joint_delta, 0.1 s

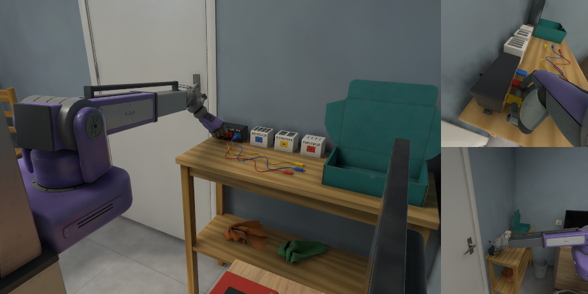R joints -14 81 242 -38 -72 124, 840 83 27, 43 9 -90, -2 -99 -11, 0, tips 15 34 105, 19 60 104, 7 33 70, -8 29 64, -17 31 57. Torso joints 622. Base. Camera -327 -650 531, 79 49 -38, 52 -85 -1

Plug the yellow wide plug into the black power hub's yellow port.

R496486488464555559500t505522484i505479484m500500500r500501499l501500501 B500500500
